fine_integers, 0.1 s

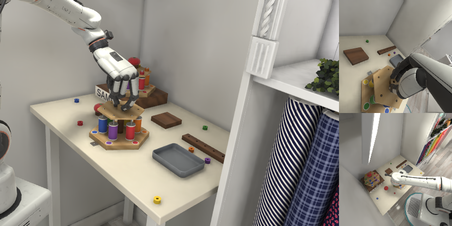R 531 -117 131, 0 -3 -100, -7 -100 3, 16, tips 22 47 176, 34 84 178, 9 85 178, -14 61 80, -31 59 72. Camera -412 -619 587, 86 30 -41, 37 -92 12
53091,-11664,13086,31074,-1148,-22,1588,2204,4701,17640,3389,8386,17758,916,8452,17839,-1415,6056,7955,-3096,5911,7235

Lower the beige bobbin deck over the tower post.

53085,-11696,12729,31078,-1150,-12,76,2387,7060,16837,3152,7274,17358,855,7132,17292,-1436,6095,7908,-3034,5907,7236
